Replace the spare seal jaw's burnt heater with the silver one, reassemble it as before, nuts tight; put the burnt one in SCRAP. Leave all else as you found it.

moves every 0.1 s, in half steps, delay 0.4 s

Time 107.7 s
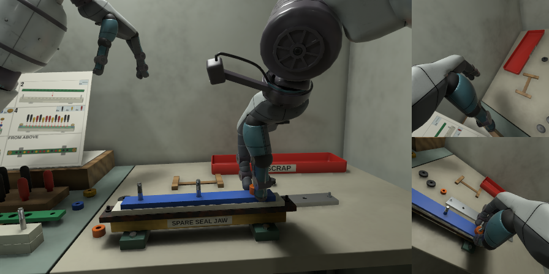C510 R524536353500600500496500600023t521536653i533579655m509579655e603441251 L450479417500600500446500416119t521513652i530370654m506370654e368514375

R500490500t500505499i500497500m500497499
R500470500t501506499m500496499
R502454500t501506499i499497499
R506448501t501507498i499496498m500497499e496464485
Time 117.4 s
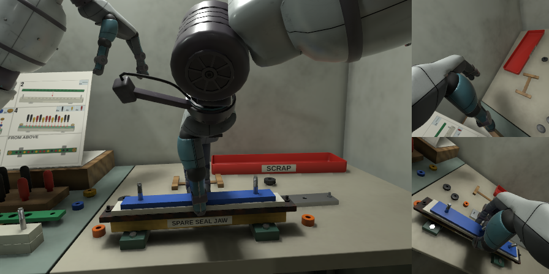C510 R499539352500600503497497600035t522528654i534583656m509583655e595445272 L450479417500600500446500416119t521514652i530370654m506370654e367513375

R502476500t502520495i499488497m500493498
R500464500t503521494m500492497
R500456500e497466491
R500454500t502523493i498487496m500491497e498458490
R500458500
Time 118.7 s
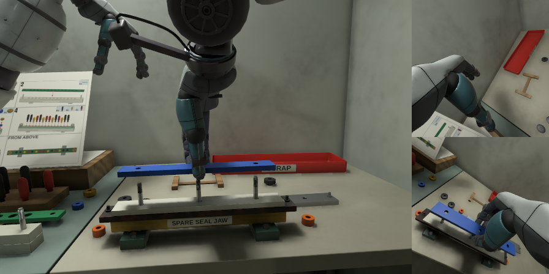C510 R499525352500600503496497600026t521534653i534580655m509581654e595435268 L450479417500600500446500416119t521513652i530370654m506370654e367513375

R496504590500502500500e470494552
R497502599e465496555
R495504598502502498500e463508559
R497500601e463504555
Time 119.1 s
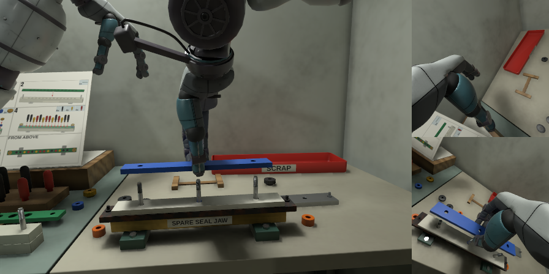C510 R499525356500600503496497600026t521534653i534580655m509581654e594435271 L450479416500600500446500416119t521514652i530370654m506370654e367513375

R497502601e461506555
R497506599e459510555
R495504600502502500500e457512554
R496510594e460518551
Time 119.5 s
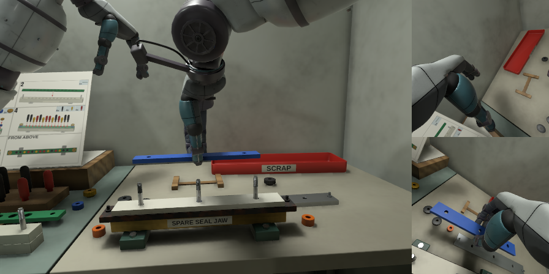C510 R497526379500600503497497600026t521534653i534580655m510581654e587435283 L450479417500600500446500416119t521513652i530370654m506370654e367514375

R497518585e463526547
R498534564e470534540
R498556542e479542529
R501568520e487546522
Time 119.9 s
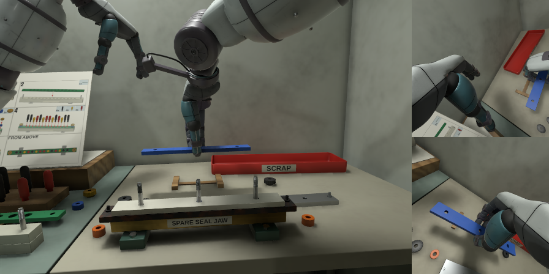C510 R496527400500600502498498600026t521534653i534580655m510581654e578436294 L450480417500600500446500416119t521513652i530370654m506370654e367513375

R501578506502500498500t504523493i498487496m499490496e494554515
R500568500e499548508
R500550498e499532504
R500534498e500520502
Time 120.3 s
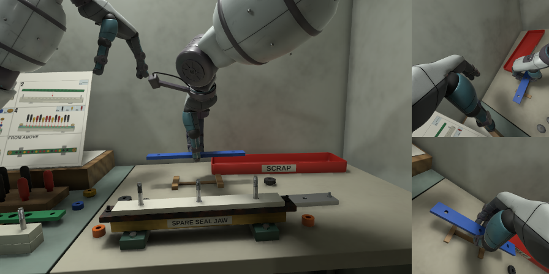C510 R496535412500600503498497600026t521534653i534580655m510581654e571442303 L450479417500600500446500416119t521514652i530370654m506370654e367513375

R500522498e500516502
Re500512502
R500504500
R500504500
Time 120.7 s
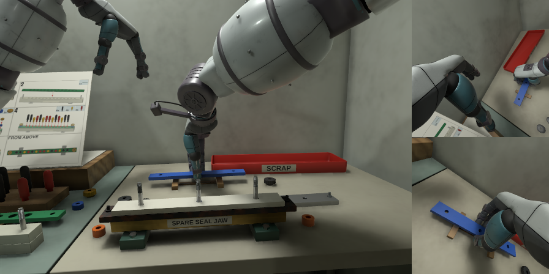C510 R496549412501600503498497600026t522534653i534580655m509581654e570452305 L450479417500600500446500416119t521513652i530370654m506370654e367513375

hold
Rt502518495i499490497m499493497
Rt501506499i500497499m500498499
Rt500499500i500501500m500501500
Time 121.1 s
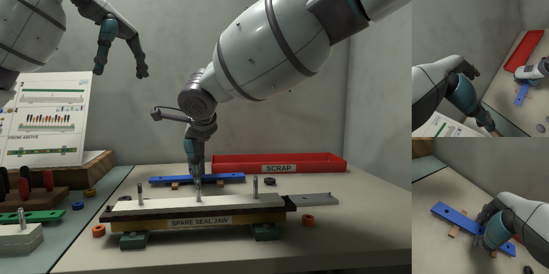C510 R496550412501600504498496600027t522534653i534581655m509581653e570454306 L450479417500600500446500416119t521513652i530370654m506370654e367514375

hold
Rt500499500i500501500
Rm500501500
Rt500498500i500503500m500503500
Rt500493500i500508500m500508500
Rt500490500i499510500m500510501
Rt500491500i499510500m500510501
hold
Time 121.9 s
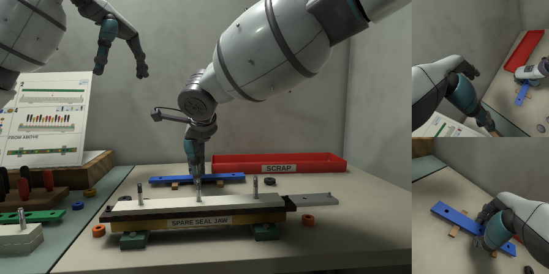C510 R496551412501600504498496600031t522531653i534582655m509583654e570454306 L450479417500600500446500416119t521513652i530370654m506370654e367514375

Ri500503500
hold
hold
hold
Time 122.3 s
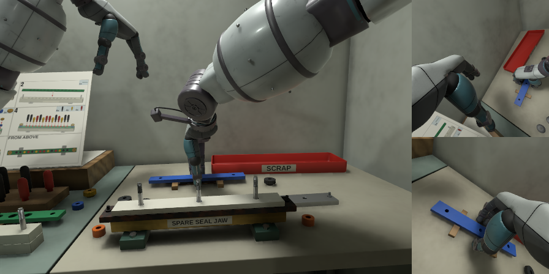C510 R496551412501600504498496600050t521523653i534593655m509593654e570454306 L450479417500600500446500416119t521513652i530370654m506370654e367513375

hold
R500496500
R500478500e500482498
R500454500e503462492
R500428498e506452489
R501416490e508446485
R502416474e516444474
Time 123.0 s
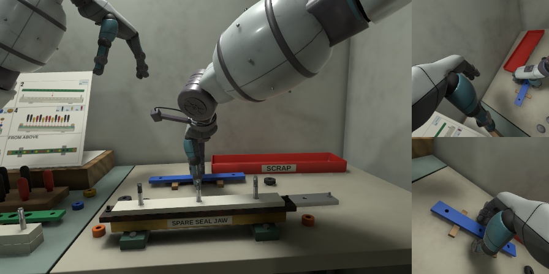C510 R496550412501600504498496600055t521520653i533596655m509596655e570454306 L450479417500600500446500416119t521513652i530370654m506370654e367514375

R502422458e523446465
R502442432e533454454
R505464410e540468447
R506484396498500502500e545482442
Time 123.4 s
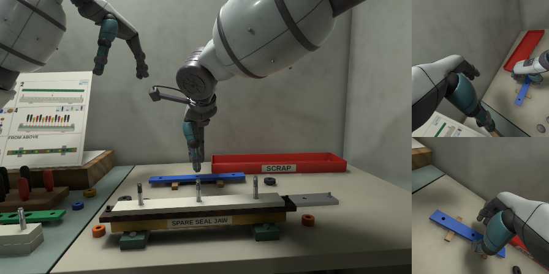C510 R496538411501600504498496600055t521520653i533596655m509596655e571445303 L450480417500600500446500416119t521513652i530370654m506370654e367514375

R505492389e546482438
R505502385498498502500e544490438
R503500385e544494436
R505502385e542498436
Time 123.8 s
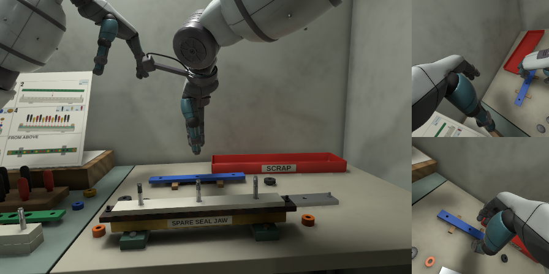C510 R497525398501600504498496600055t521520653i533596655m509596655e578436294 L450480417500600500446500416119t521514652i530370654m506370654e367514375

R505502389e538500439
R504504408e530502450
R503508430e520504465
R500526458496498501500e513514482
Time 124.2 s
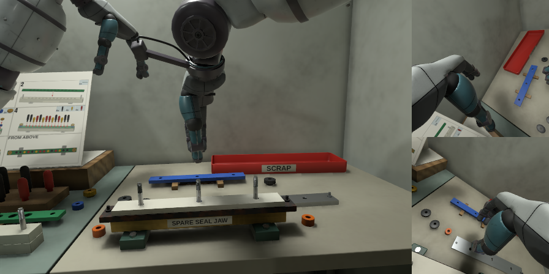C510 R498524378500600504497496600055t521520653i533596655m509596655e588434281 L450479417500600500446500416119t521513652i530370654m506370654e367513375

R499544480e506528499
R501564494e500542514
R500572498e502554516
R500560500e498546514
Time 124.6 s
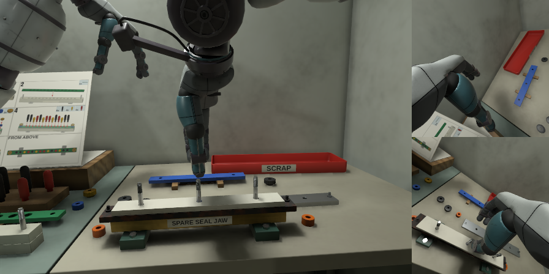C510 R499524355500600504497496600055t521520653i533596655m509596655e594434270 L450479417500600500446500416119t521514652i530370654m506370654e367513374

R500542500
R500516502
hold
hold
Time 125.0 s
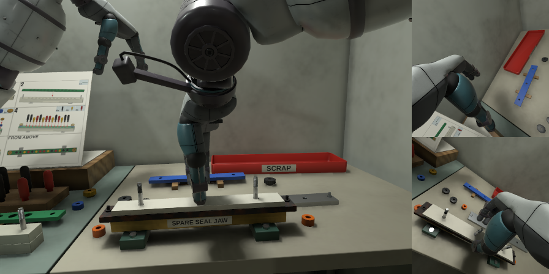C510 R499534353500600503496497600055t521520653i533596655m509596655e595442271 L450479417500600500446500416119t521513652i530370654m506370654e367513374

Rt500502500i500498500m500498500
Rt500506500i500495500m500495500
R498502498i500495500m500495500
Ri500495500m500495500
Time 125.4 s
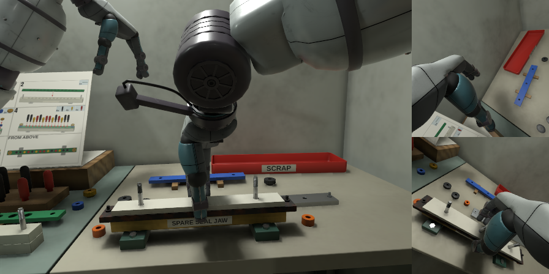C510 R499542353499600503496497600055t521520653i533596655m509596655e595447272 L450479417500600500446500416119t521514652i530370654m506370654e367513375

Rt500503500i500495500m500495500
Rt500503500i500495500m500495500
Rt500499500i500495500m500495500
Rt500498500i500495500m500495500
Rt500505499i500498499m500498499
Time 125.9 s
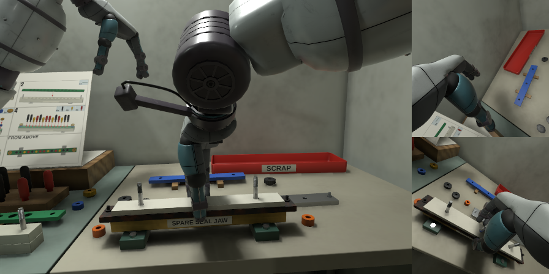C510 R499542352499600503496497600044t522526653i533590655m509590655e595447272 L450479417500600500446500416119t521513652i530370654m506370654e367513374

R500500500t501515497i499494498m500494497
Rt502525495i499490497m499490496
Rt502525494i499488497m499489496
Rt502525494i499487497m499488496
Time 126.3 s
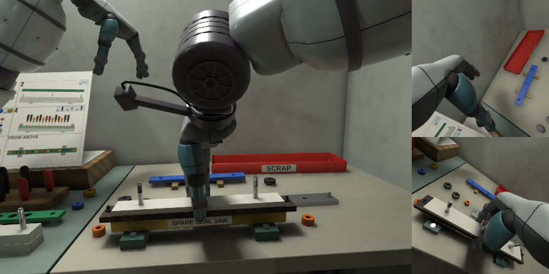C510 R499542352499600503496497600040t521525653i534585655m509585655e595447272 L450479417500600500446500416119t521513652i530370654m506370654e367513374

R500494502
R502490500t502519496i499490498m500491498
R502480500t502519496
R500468500t502521495m500491497
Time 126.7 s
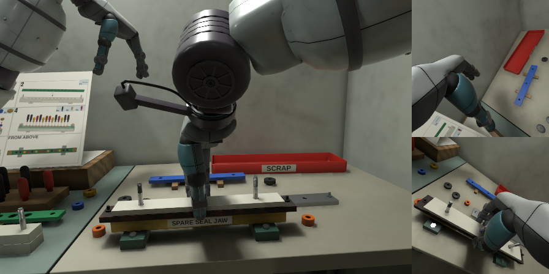C510 R499542352499600503496497600035t521529653i534584654m509584654e595447272 L450479417500600500446500416119t521513652i530370654m506370654e367513374

R500462500i498489497m499490496e497464493
R500460500t502522495m499489496
R500460500t502523494i498488497
R500458502
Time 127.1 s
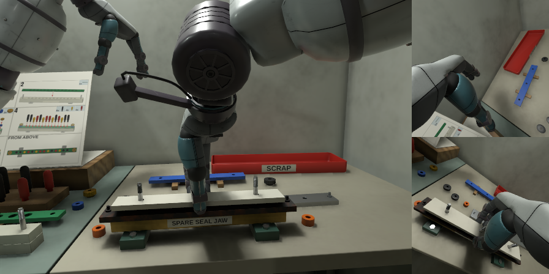C510 R499538352499600503496497600032t521530653i534583654m509583654e596445272 L450480417500600500446500416119t521514652i530370654m506370654e367513374

R500464500
R500468500
R500480500
hold
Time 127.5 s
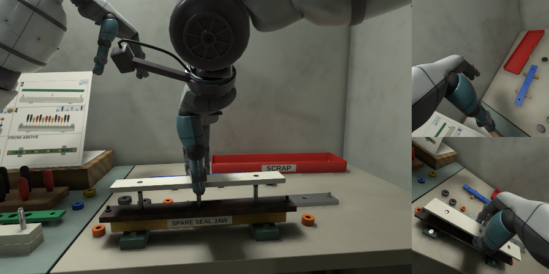C510 R499530352499600503496497600032t521530653i533583654m509583654e595439270 L450479417500600500446500416119t521513652i530370654m506370654e368514375

hold
hold
R499500520
R499502544
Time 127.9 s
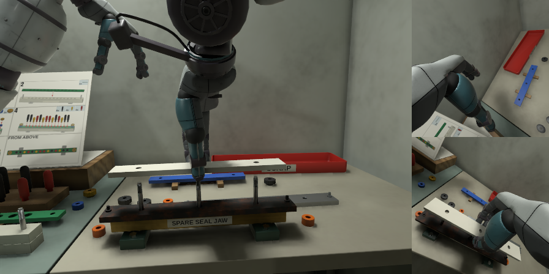C510 R499525352499600503496497600032t521530653i533583655m509583654e595435268 L450479417500600500446500416119t521513652i530370654m506370654e368514375

R497504572e477502543
R497506589e470498552
R496504596e465502557
R495504598e465504555
R497502599e463508555
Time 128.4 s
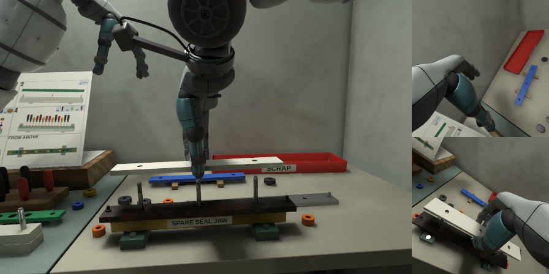C510 R499525357499600503496497600032t521530653i533583655m509583654e594435271 L450479416500600500446500416119t521514652i530370654m506370654e368514375

R498504597e459508557
R497502599e457508556
R497504599e457510554
R496508594
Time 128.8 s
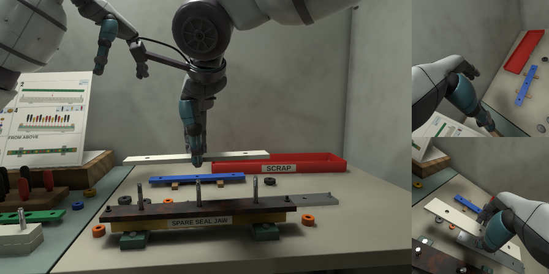C510 R497526376499600502496498600032t521530653i533583655m509583654e587435282 L450479417500600500446500416119t521514652i530370654m506370654e368514375

R497514587502502500500
R498530566
R499546546e477536533
R500564524e484542524
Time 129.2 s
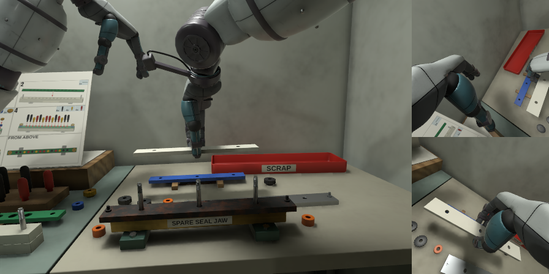C510 R497527397499600502496498600032t521530653i533583655m509583654e578437294 L450479417500600500446500416119t521514652i530370654m506370654e368514375

R499572508e491546517
R500566500e499542508
R500550498e497532508
R500532500
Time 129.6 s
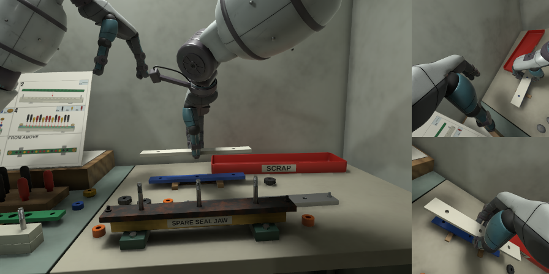C510 R496533411499600502497498600032t521530653i533583655m509583654e571443302 L450479417500600500446500416119t521513652i530370654m506370654e368514375

R500522498
R500510500t501523493
hold
hold
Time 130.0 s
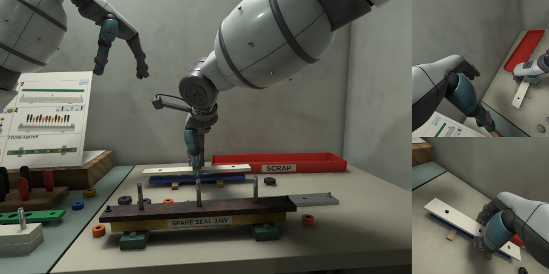C510 R496545413499600502497498600032t521530653i533583655m509583654e570451305 L450479417500600500446500416119t521513652i530370654m506370654e368514375

hold
hold
hold
hold
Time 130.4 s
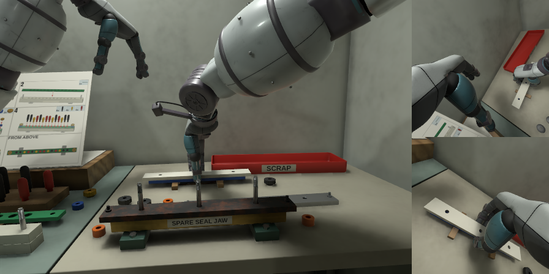C510 R496548413499600503497497600032t521530653i533583655m509583654e570453305 L450479417500600500446500416119t521513652i530370654m506370654e368514375

hold
hold
hold
hold
hold
